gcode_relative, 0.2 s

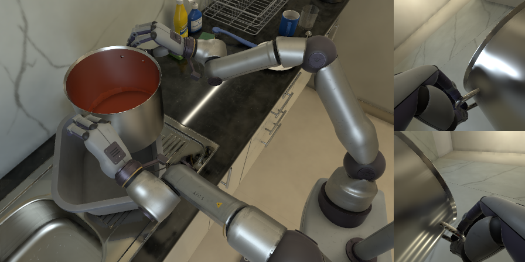R 754 -281 348, 92 25 -30, 26 17 95, 0, tips 17 40 136, 23 55 136, 5 56 136, -12 56 134. L 760 12 348, 90 -33 -29, -23 19 -95, 0, tips 16 -42 135, 23 -56 136, 5 -57 136, -12 -56 134. Camera 399 343 905, 14 -57 -81, -97 -25 0

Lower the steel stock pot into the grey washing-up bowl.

T1 G91 G1 X16.2 Y37.1 Z-0.3 A-0.4 B0.0 C0.9 S0.0
T2 G91 G1 X12.5 Y37.5 Z-0.4 A-0.2 B0.4 C0.8 S0.0
